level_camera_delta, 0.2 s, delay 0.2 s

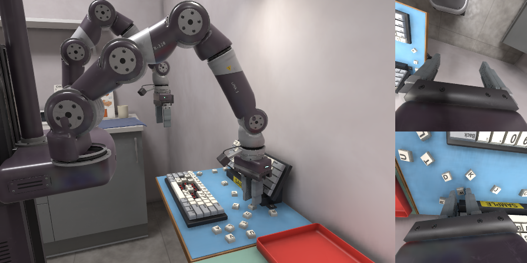R 146 336 632, 4 100 3, -56 -1 83, 23. L -149 192 1032, 0 100 0, -44 0 90, 94. Base. Camera 369, 0 22 98, 100 2 0

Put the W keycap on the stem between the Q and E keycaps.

R502501500499499499500 L500500500 B500500500
